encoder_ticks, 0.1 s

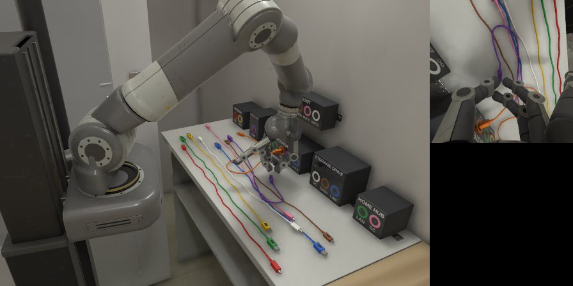R joints 16 47 47 100 -55 72 -140, 545 164 64, -17 -4 -98, -95 25 16, 4, tips 0 -15 176, 30 124 157, 0 12 178, -30 -9 168. Torso joints 702. Camera 123 -699 648, 22 85 -47, 97 -25 0
2233,2582,2582,3185,1418,2864,452,4,0,-15,176,30,124,157,0,12,178,-30,-9,168,702

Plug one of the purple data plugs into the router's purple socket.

2239,2612,2580,3164,1426,2881,414,4,0,-15,176,30,124,157,0,12,178,-30,-13,163,702
